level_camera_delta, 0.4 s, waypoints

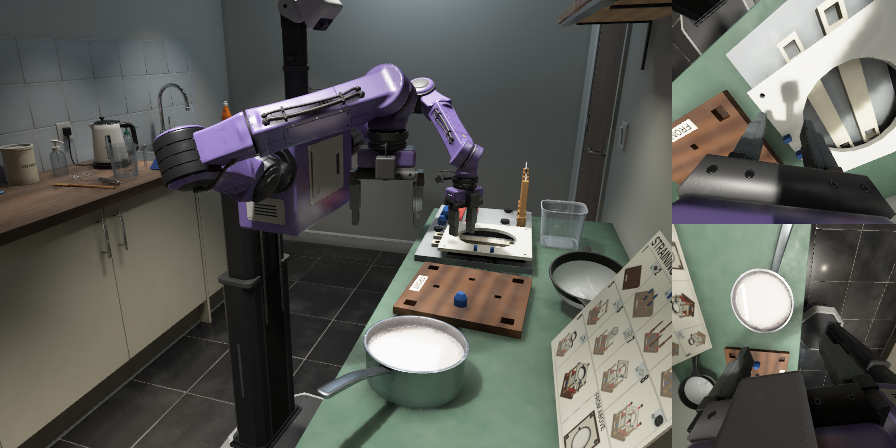R 82 274 829, 0 100 0, -99 0 14, 94. L 345 478 1324, 0 100 -1, 90 0 44, 48. Base. Camera 578, -1 32 95, 100 2 0

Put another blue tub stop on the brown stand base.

R500500500500500500500 L532499662501455501500 B500500500
